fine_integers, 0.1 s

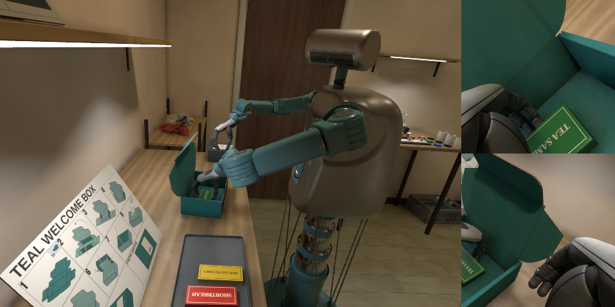R 469 -156 173, -12 32 -94, 94 35 0, 28, tips 15 25 124, 21 69 126, 4 69 125. L 488 44 22, 0 0 -100, -100 -9 0, 54, tips 15 -11 124, 21 -79 125, 4 -80 125. Base. Camera 245 977 611, 15 -92 -38, -98 -19 7
46853,-15594,17322,-16243,-23322,-2868,2840,1481,2515,12419,2088,6858,12557,416,6852,12483,48835,4437,2180,23225,-21127,49,5403,1534,-1065,12435,2132,-7936,12516,442,-7999,12495,0,0,0

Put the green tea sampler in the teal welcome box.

46866,-15600,17298,-16244,-23321,-2863,2874,1467,2509,12420,2087,6895,12481,418,6871,12490,48851,4429,2170,23215,-21135,78,3924,1562,-1672,12408,2108,-7470,12453,443,-7742,12430,-5,11,-1
